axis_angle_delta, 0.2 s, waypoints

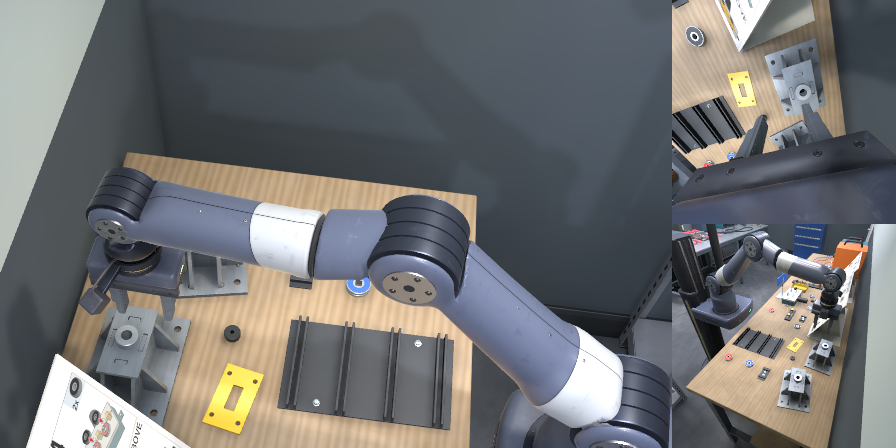R 673 -82 1016, 0 0 -100, 100 -3 0, 52. Base. Camera 413 516 2092, 2 -58 -81, -99 -11 6

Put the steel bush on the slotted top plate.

done
